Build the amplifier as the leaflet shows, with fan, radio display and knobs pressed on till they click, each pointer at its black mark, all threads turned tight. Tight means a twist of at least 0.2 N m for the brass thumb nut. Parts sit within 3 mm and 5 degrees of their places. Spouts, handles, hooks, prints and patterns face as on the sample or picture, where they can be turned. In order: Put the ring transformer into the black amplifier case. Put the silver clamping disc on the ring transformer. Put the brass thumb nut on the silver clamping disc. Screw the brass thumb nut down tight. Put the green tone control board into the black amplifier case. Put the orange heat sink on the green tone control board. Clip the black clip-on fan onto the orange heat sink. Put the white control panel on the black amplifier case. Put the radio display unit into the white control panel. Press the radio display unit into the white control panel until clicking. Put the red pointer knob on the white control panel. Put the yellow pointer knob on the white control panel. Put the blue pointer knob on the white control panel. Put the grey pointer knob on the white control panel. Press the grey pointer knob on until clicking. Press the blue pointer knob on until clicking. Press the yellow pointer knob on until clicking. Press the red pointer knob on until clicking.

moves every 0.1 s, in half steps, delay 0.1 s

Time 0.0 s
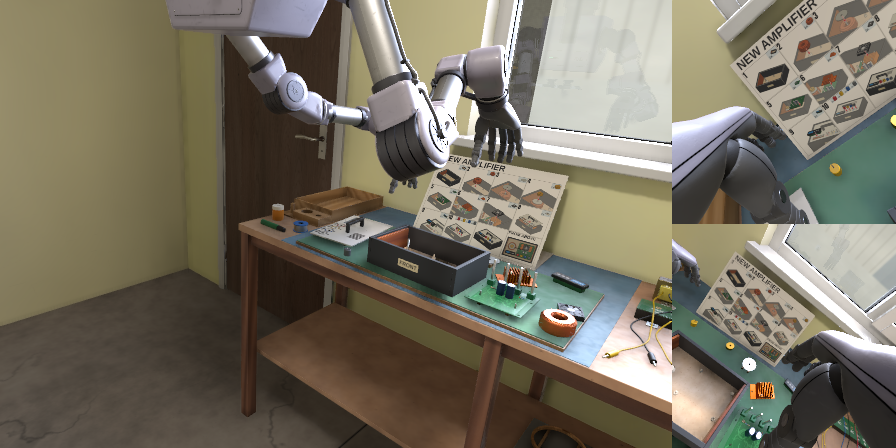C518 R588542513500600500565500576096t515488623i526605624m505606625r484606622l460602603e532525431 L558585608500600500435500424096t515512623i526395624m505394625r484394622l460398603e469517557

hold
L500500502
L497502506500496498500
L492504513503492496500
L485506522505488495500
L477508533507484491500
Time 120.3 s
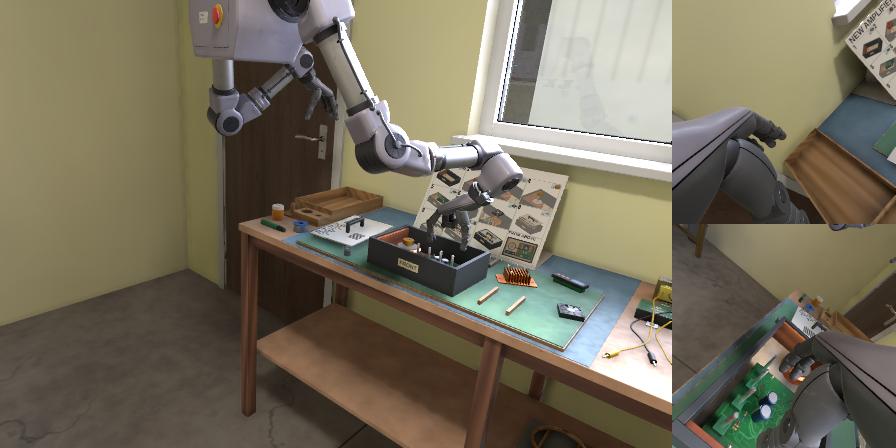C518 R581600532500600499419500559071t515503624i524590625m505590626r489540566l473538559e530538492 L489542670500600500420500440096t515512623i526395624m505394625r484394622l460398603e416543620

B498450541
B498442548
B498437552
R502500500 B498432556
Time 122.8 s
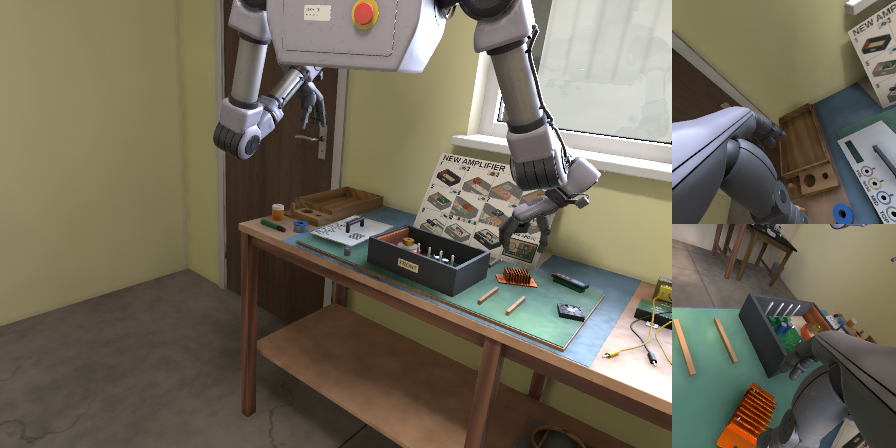C518 R630604536500600499401500514071t515503624i524590625m505590626r489540566l473538559e602537480 L484542615500600500457500410096t515512623i526395624m505394625r484394622l460398603e442543537

R498572498
R500566500
R502546500
R500528500
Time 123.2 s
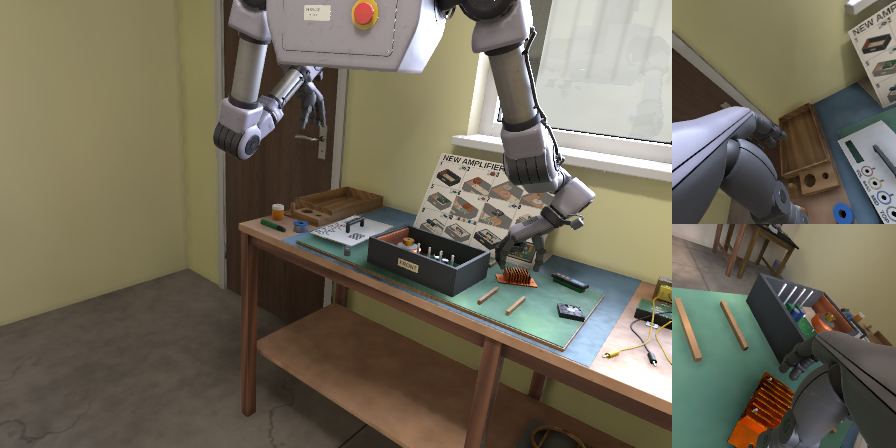C518 R630618536500600499401500514071t515503624i524590625m505590626r489540566l473538559e602536488 L484542615500600500457500410096t515512623i526395624m505394625r484394622l460398603e442543537

R500514500
hold
hold
hold
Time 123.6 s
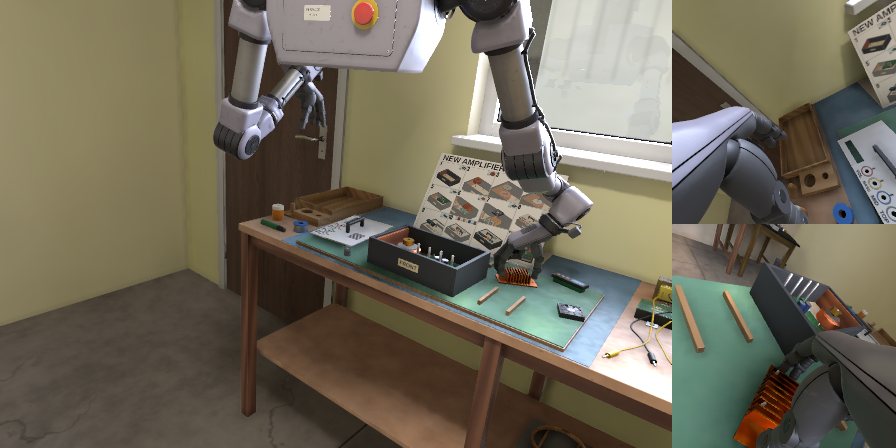C518 R630621536500600499401500514071t515503624i524590625m505590626r489540566l473538559e602535490 L484542615500600500457500410096t515512623i526395624m505394625r484394622l460398603e442543537

Rt500502500i500498500m500498500
Rt500505500i500495500m500495500
hold
Rt500505500i500495500m500495500
Rt500504500i500495500m500495500
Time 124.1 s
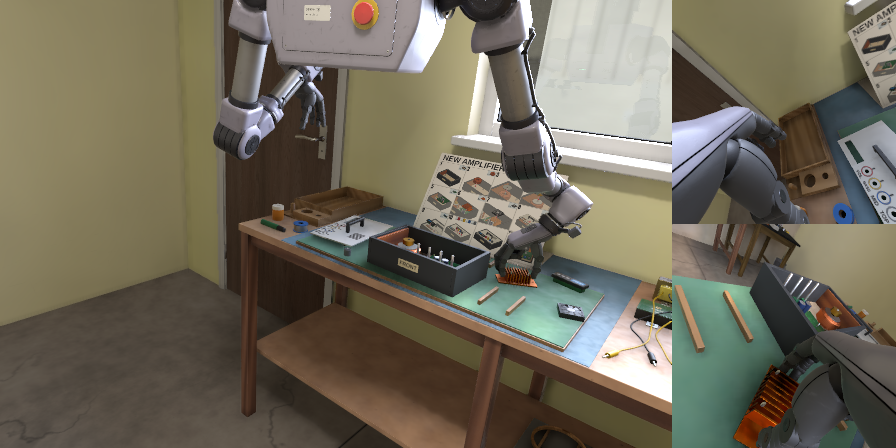C518 R630621536500600499401501514062t515508624i524585625m505585626r489540566l473538559e602535489 L484542615500600500457500410096t515512623i526395624m505394625r484394622l460398603e442543537

Rt500504500i500495500m500495500
Rt500504500i500495500m500494500
Rt500505500i500498500m500497499
Rt501517498i500493499m500493498r500500498l500500498
Rt502528496i499488499m500489497r500500497
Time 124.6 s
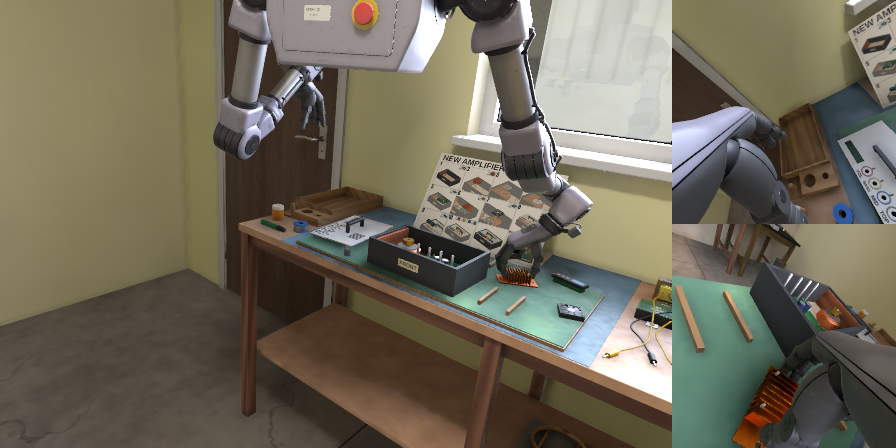C518 R630621536500600499401501514055t515511624i524580625m505580625r489540566l473538559e602535489 L484542615500600500457500410096t515512623i526395624m505394625r484394622l460398603e442543537

R500498500t502530494i499487498m500487496r500500497l500500497
R500486500t502530494i499484498m500484496r500500497
R500470500r500500497l500500498
R500442500r500500497l500500498
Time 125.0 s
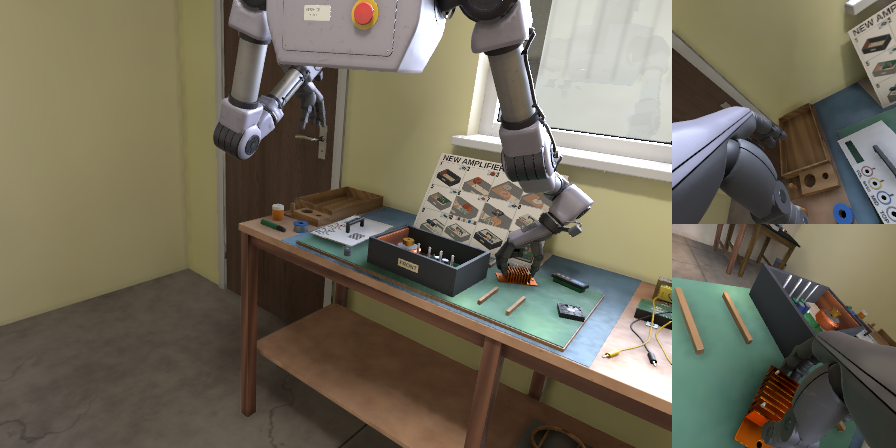C518 R630618536501600499401501514053t514512624i523580625m505580625r489540561l473538555e602536487 L484542615500600500457500410096t515512623i526395624m505394625r484394622l460398603e442543537

R498422500t503530494r500500497l500500498
R490416503502506502500
R473422505502512502500r500501497l500501498
R442448509500522502500
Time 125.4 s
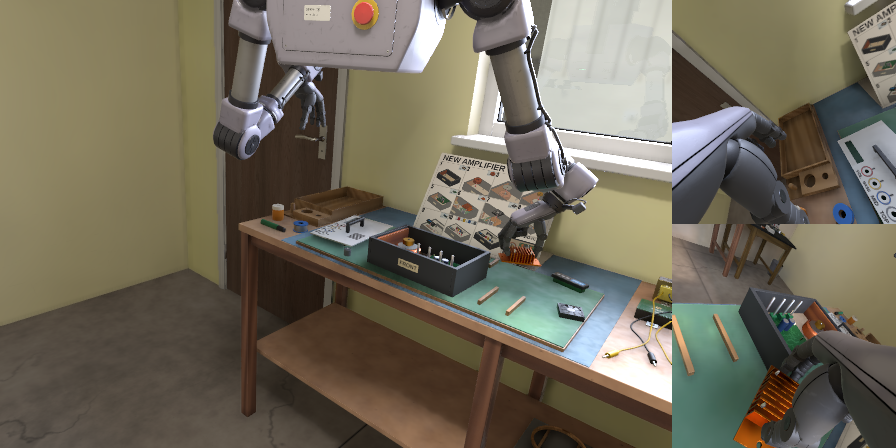C518 R628602536500600500402500518053t514512625i523580625m505580625r488541558l473538553e602539476 L484542615500600500457500410096t515512623i526395624m505394625r484394622l460398603e442543537

R416474513500532502500
R395494518500540502500r500501499l500501499
R384498521500544500500
R378500520500546500500
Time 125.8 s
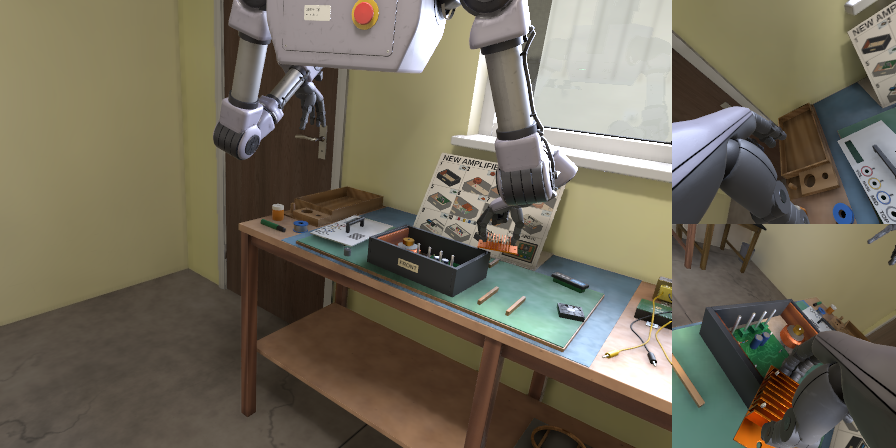C518 R607598540501600499410501543053t514512625i523580625m505580625r488542556l472539552e587545466 L484542615500600500457500410096t515512623i526395624m505394625r484394622l460398603e442543537

R385504519502544502500
R405514516502538502500
R428524513500530500500
R457530508500518500500
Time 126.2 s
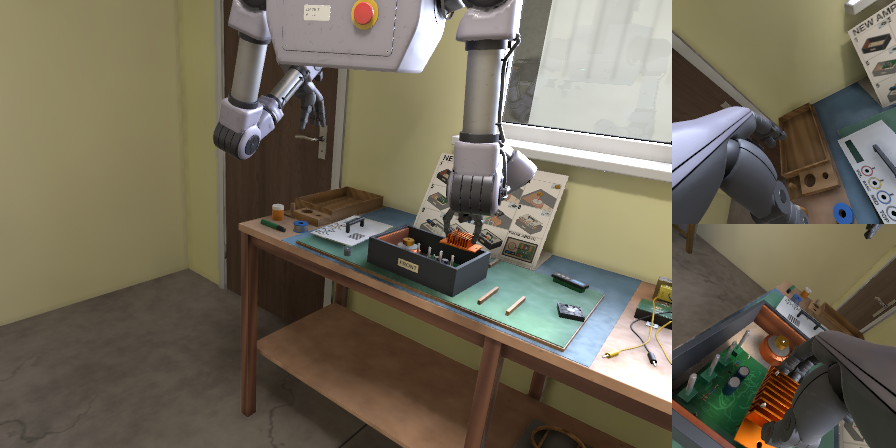C518 R587601543500600500425500566053t514512625i523580625m505580625r488542556l472539551e564548463 L484542615500600500457500410096t515512623i526395624m505394625r484394622l460398603e443543537

R479530503
R496520501
hold
hold
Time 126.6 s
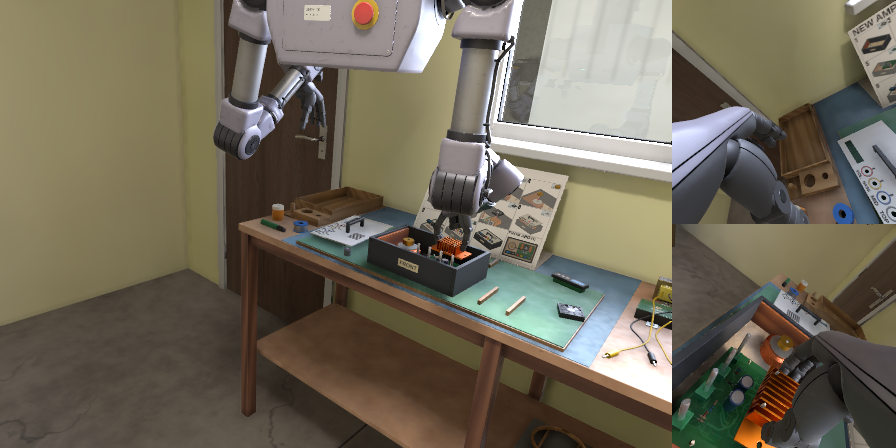C518 R584605544500600500427500569053t514512625i523580625m505580625r488542556l472539551e561548463 L484542615500600500457500410096t515512623i526395624m505394625r484394622l460398603e442543537

hold
R500506498498502500500
R500516498
R498528500498502500500
